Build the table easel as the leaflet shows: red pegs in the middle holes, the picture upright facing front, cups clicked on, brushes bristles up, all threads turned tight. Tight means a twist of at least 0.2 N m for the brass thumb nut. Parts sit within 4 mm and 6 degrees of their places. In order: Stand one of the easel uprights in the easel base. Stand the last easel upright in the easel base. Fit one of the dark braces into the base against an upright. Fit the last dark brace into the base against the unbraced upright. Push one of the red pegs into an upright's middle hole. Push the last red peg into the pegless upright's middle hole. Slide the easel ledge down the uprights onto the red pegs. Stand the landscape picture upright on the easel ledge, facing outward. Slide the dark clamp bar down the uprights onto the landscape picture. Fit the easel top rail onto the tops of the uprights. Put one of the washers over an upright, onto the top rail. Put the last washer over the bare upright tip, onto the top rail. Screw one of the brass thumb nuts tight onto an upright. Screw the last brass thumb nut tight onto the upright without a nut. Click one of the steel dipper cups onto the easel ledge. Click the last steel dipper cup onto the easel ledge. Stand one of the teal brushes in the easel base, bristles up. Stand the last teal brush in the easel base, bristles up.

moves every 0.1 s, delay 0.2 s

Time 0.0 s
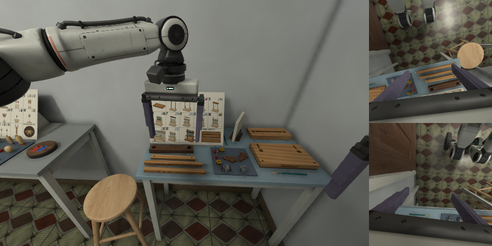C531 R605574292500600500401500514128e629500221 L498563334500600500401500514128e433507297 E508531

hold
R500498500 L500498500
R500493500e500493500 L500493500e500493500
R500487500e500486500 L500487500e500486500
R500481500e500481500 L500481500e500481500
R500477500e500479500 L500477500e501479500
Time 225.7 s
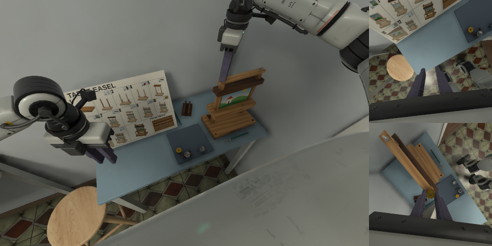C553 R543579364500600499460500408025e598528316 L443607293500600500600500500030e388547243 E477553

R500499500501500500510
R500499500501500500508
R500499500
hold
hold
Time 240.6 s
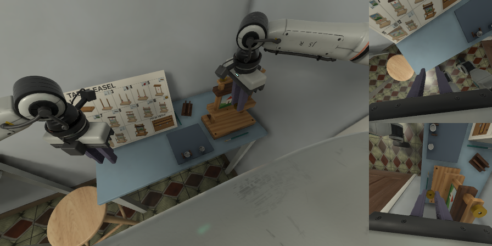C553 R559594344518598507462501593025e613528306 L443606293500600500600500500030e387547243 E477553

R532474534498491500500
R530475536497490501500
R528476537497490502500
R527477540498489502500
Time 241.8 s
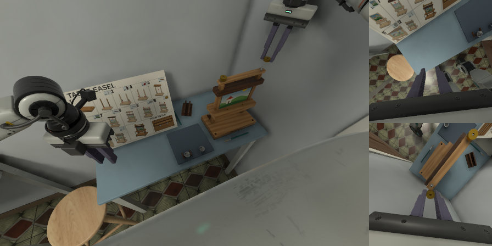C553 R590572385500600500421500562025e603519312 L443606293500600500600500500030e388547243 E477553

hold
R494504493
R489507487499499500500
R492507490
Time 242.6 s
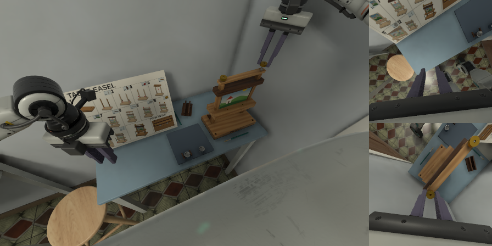C553 R587575382500600500420500560025e606520310 L443606293500600500600500500030e388547243 E477553

hold
hold
R500502499
R500505499500504500500
R500504500500523500500
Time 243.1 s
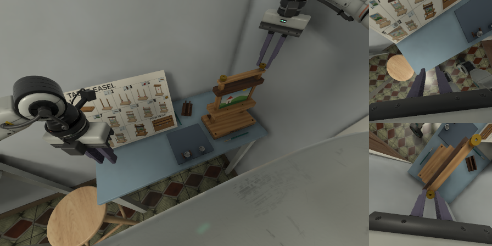C553 R587577382500600500420500560025e606521310 L443606293500600500600500500030e388547243 E477553

R500502500500544500500
R500502500500553500500
R501502500500554500500
R501502500500554500500
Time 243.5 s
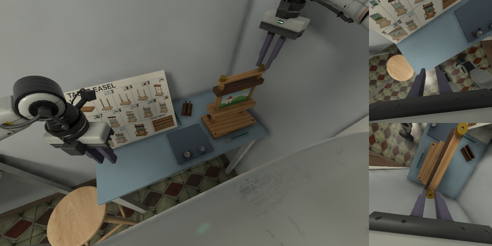C553 R587578382500600500446500584025e607521310 L443606293500600500600500500030e388547243 E477553

R500502500499554500500
R500502500499554500500
R500502500499554500500e499498500
R500502499500554500500
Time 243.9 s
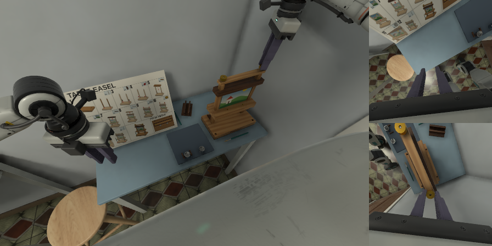C553 R587578382500600500525500597025e607522310 L443606293500600500600500500030e388547243 E477553

R500502499500555500500
R500502500499555501500
R500502500499554501500
R500501500499554500500
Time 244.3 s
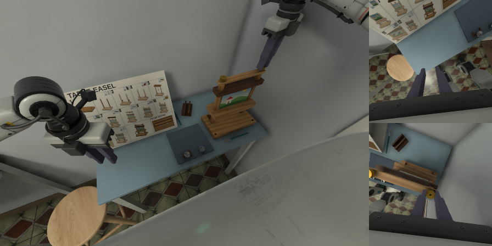C553 R587578382500600501589499546025e607522310 L443607293500600500600500500030e388547243 E477553

R500501500500550500500e500497499
R500501500500531500500
hold
hold
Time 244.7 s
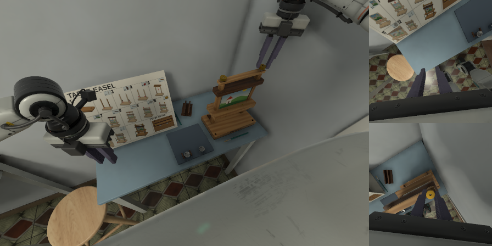C553 R587578382500600500595500467025e607521310 L443607293500600500600500500030e388547243 E477553

R500501500500500500500
hold
R500501500500500500510
R500501500500500500508
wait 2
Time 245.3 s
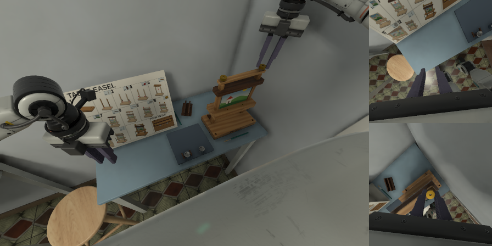C553 R587578382500600500591500459025e607521310 L443606293500600500600500500030e388547243 E477553

R500501500
R500503500
R500504500500496500500
R500503500500477500500
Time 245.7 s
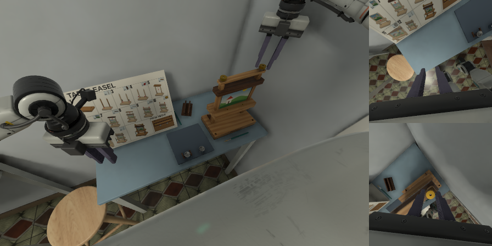C553 R587578382500600500591500459033e607521310 L443606293500600500600500500030e388547243 E477553

R500501500500458500500
R500500500500449500500
R500500500499447500500
R500500500499447500500
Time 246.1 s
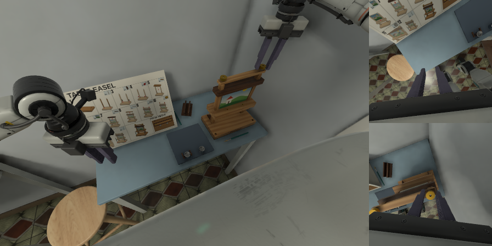C553 R587579382500600500600500502033e607522310 L443606293500600500600500500030e388547243 E477553

R499500500500447500500
R500500500500448500500
R500500500500448500500
R500500500500447500500e500496500
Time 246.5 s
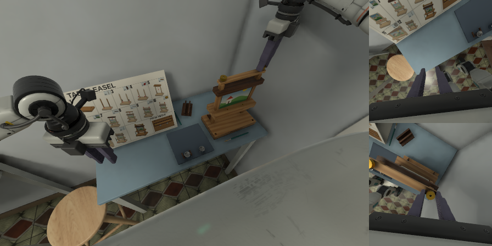C553 R587579382500600500567500574033e607522310 L443606293500600500600500500030e388547243 E477553

R500500500500447500500
R500499500500447501500
R500500500499447500500
R500500500500448500500
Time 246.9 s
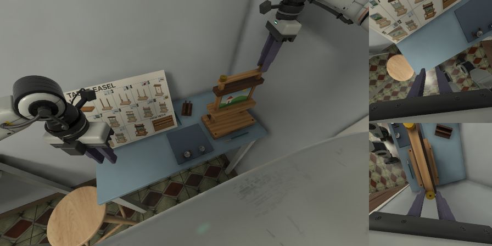C553 R587579382500600500492500600033e607521310 L443606293500600500600500500030e388547243 E477553

R500500500500448500500
R501500500500447500500
R500500500500447500500
R500500500500447500500
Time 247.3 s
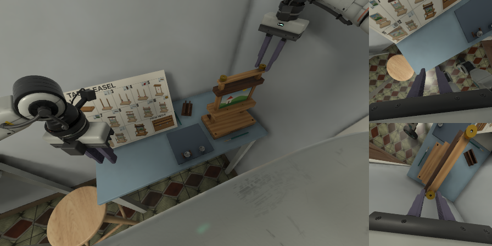C553 R587579382500600500422500563033e607522310 L443606293500600500600500500030e388547243 E477553

R500500500500451500500
R500501500500470500500
hold
hold
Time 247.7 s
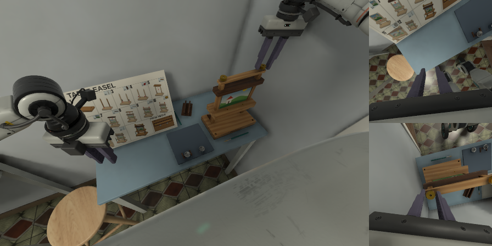C553 R587579382500600500400500494033e607523310 L443606293500600500600500500030e388547243 E477553

R500499500500500500467
hold
hold
hold
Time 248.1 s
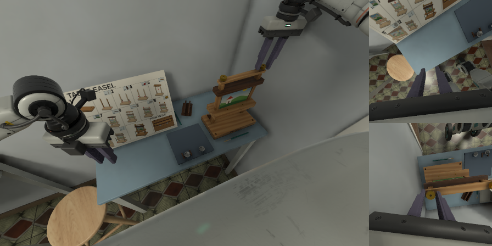C553 R587579382500600500401500490033e607523310 L443606293500600500600500500030e388547243 E477553

hold
hold
R499500500500504500500
R499500500500523500500e500495499
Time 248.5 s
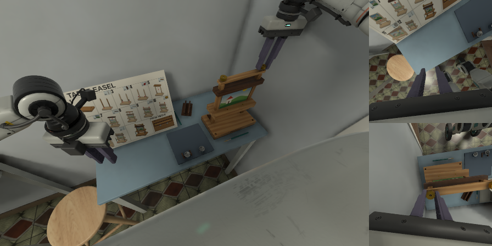C553 R587579382500600500401500490025e607523310 L443606293500600500600500500030e388547243 E477553

R500500500500542500500
R500500500500551500500
R500500500500553500500
R500500500500553500500
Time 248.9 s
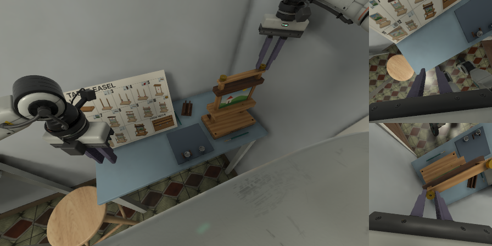C553 R587579382500600500406500533025e607522310 L443606293500600500600500500030e388547243 E477553

R500500500500553500500
R500500500500553500500
R500500499500552500500
R500500499500552500500
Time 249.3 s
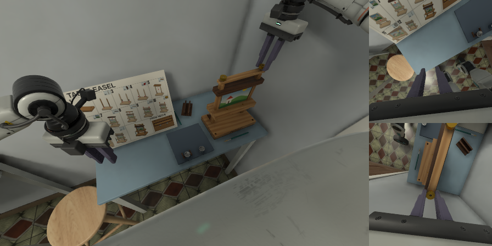C553 R587579382500600500451500587025e607522310 L443606293500600500600500500030e388547243 E477553

R500500500499553500500
R500500500499553500500e498496500
R500500499500553500500
R500500499500553501500
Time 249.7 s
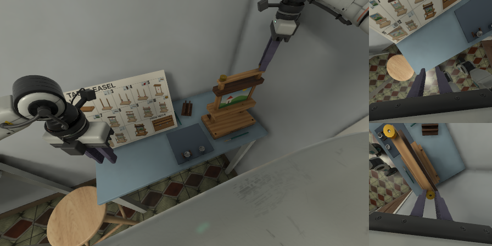C553 R587579382500600500529500596025e607522310 L443606293500600500600500500030e388547243 E477553

R500500500500553501500
R500500500499553500500
R499500500499553500500
R500500500500552501500
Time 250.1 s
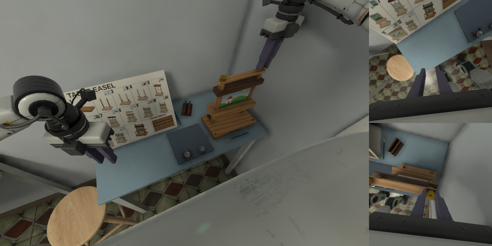C553 R587579382500600500594499535025e607522310 L443606293500600500600500500030e388547243 E477553

R500500499500549501500
R500500500500530500500
R499500500500510500500
hold
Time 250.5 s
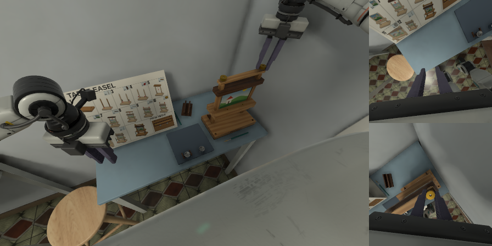C553 R587579382500600500593500462025e607522310 L443606293500600500600500500030e388547243 E477553

hold
hold
R500500500500500501510
R500500500500500501508
hold
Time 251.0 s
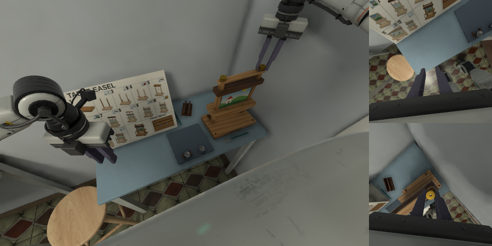C553 R587579382500600500591500459025e607522310 L443606293500600500600500500030e388547243 E477553

R500500500500500500500
R500500500500496500500
R500500500500477500500
R500500500500458500500
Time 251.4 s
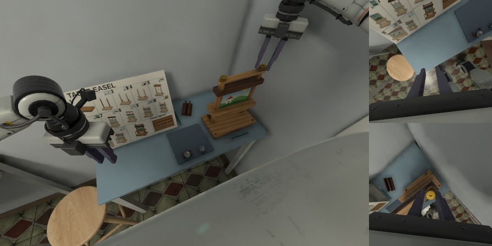C553 R587579382500600500591500459033e607522310 L443606293500600500600500500030e388547243 E477553

R500500500500449500500e500498500
R500500500500447500500
R500499500500447500500
R500500500500447500500
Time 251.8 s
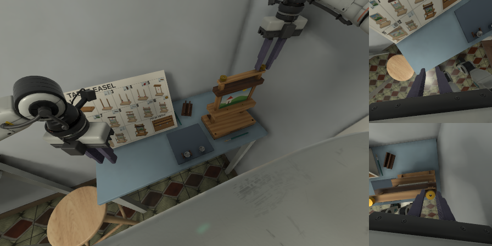C553 R587580382500600500598500522033e607522310 L443607293500600500600500500030e388547243 E477553

R500500500500447500500
R500500500500448500500
R500500500500448500500
R500501500500447500500e499496501
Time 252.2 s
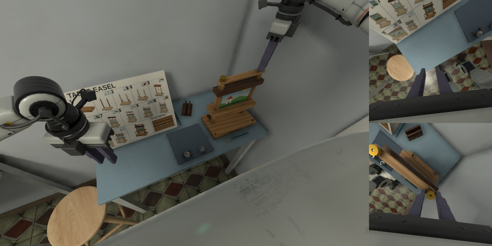C553 R587579382500600500551500586033e607523310 L443607293500600500600500500030e388547243 E477553

R500501500500447500500
R500499500500447500500
R500500499500448500500
R500500500500448500500
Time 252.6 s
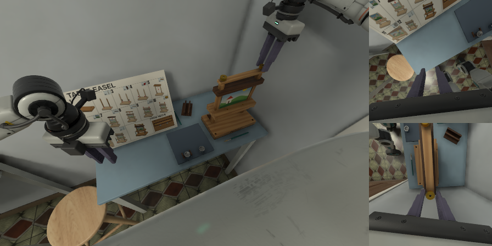C553 R587579382500600501482499598033e607521310 L443606293500600500600500500030e388547243 E477553

R500500500500447500500
R500500500500447499500
R500500500500447499500
R500500500500451500500
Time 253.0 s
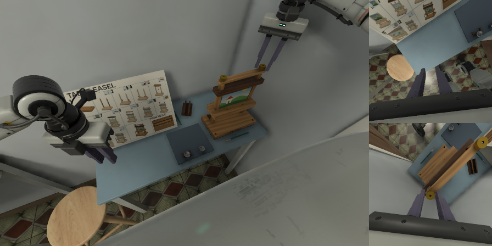C553 R587579382500600500411500546033e607522310 L443606293500600500600500500030e388547243 E477553

R500500500500470500500
hold
hold
R500500500500500500467
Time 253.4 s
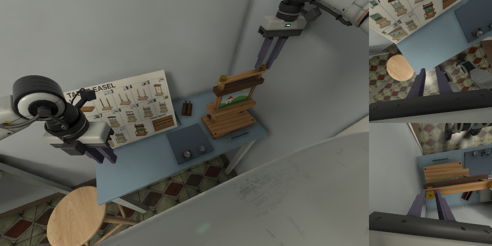C553 R587579382500600500400500490033e607523310 L443606293500600500600500500030e388547243 E477553

hold
hold
hold
hold
hold
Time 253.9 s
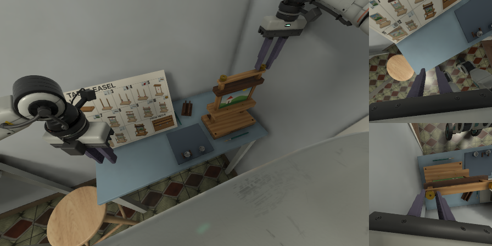C553 R587579382500600500401500490026e607523310 L443606293500600500600500500030e388547243 E477553

R500500500500504500500
R500500500500523500500
R500500500500542500500e499496501
R500500500500551500500
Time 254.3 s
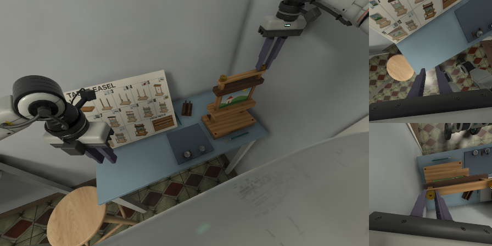C553 R587579382500600500400500497025e607523310 L443606293500600500600500500030e388547243 E477553

R500500500500553500500
R500500500500553500500
R500500500500552500500
R500500500500552500500
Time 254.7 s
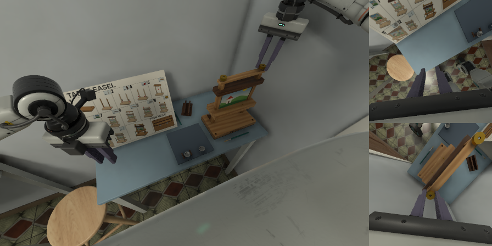C553 R587579382500600500420500561025e607522310 L443606293500600500600500500030e388547243 E477553

R500500500500553500500
R500500500500553501500
R500500500500553501500
R500500500500553500500e500496499
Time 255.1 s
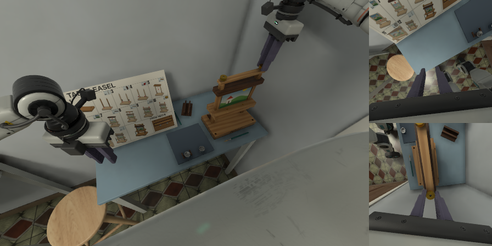C553 R587579382500600500499500600025e607522310 L443606293500600500600500500030e388547243 E477553

R500500500500553500500
R500500500500553501500
R500500499500553500500
R500500499500553500500
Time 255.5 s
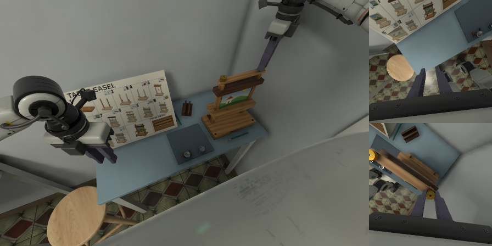C553 R587580382500600500572500569025e607522310 L443606293500600500600500500030e388547243 E477553

R500500500500552501500
R500500500500552501500
R499500500500549500500
R499500500500531500500
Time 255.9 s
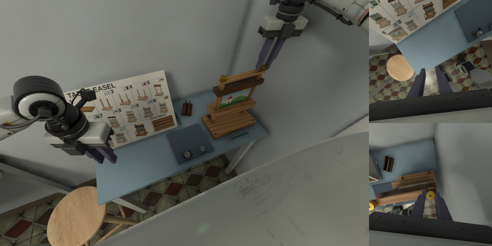C553 R587580382500600500600500495025e607522310 L443606293500600500600500500030e388547243 E477553

hold
hold
hold
R500500500500500501510
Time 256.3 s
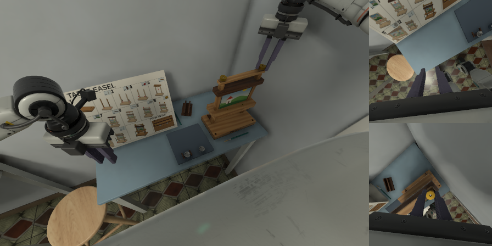C553 R587580382501600500591500459025e607522310 L443606293500600500600500500030e388547243 E477553

R500500500500500501508
hold
hold
hold
hold
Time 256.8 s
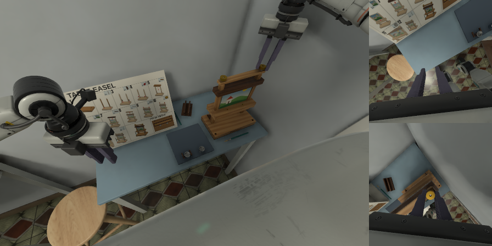C553 R587580382500600500591500459025e607522310 L443606293500600500600500500030e388547243 E477553

R500500500500488500500
R500500500500466500500e499496501
R500500500500452500500
R500499500500448500500
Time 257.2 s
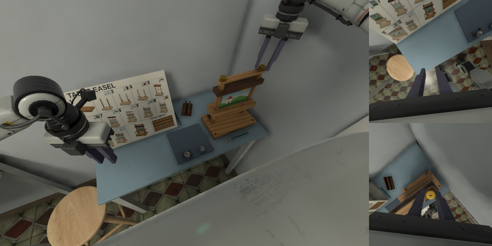C553 R587580382500600500594500466033e607522310 L443606293500600500600500500030e388547243 E477553

R500500500500447500500
R500500500500447500500
R500500500500447500500
R500500499500448500500
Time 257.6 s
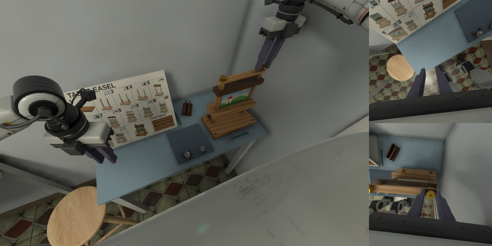C553 R587579382500600500591500541033e607522310 L443606293500600500600500500030e388547243 E477553

R500500500500448500500
R500500500500447500500
R500500500500447500500
R500500500500447500500e499497501
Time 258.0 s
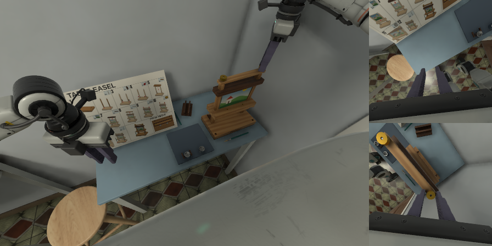C553 R587579382500600500533500595033e607522310 L443606293500600500600500500030e388547243 E477553

R500500500500447500500
R500500500500448500500
R500501500500448499500
R500500500500447500500
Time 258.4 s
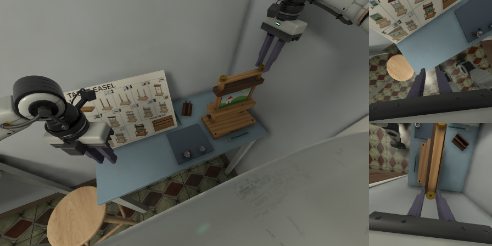C553 R587579382500600500453500588033e607522310 L443606293500600500600500500030e388547243 E477553

R500500500500447500500
R500500500500447500500
R500500500500459500500
R500500500500481500500
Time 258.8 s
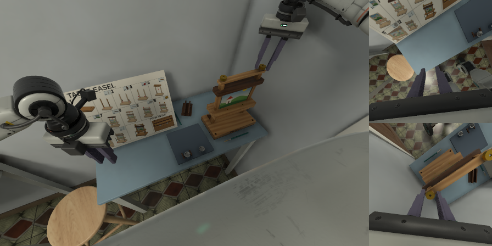C553 R587579382500600500404500527033e607523310 L443606293500600500600500500030e388547243 E477553

hold
hold
R500500500500501500467
hold
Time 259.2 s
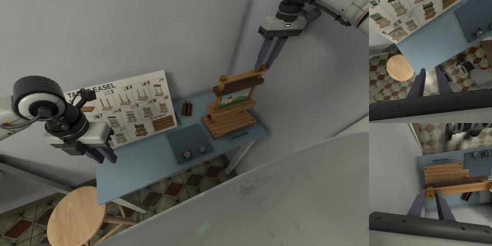C553 R587579382500600500401500489033e607523310 L443606293500600500600500500030e388547243 E477553

hold
hold
hold
hold
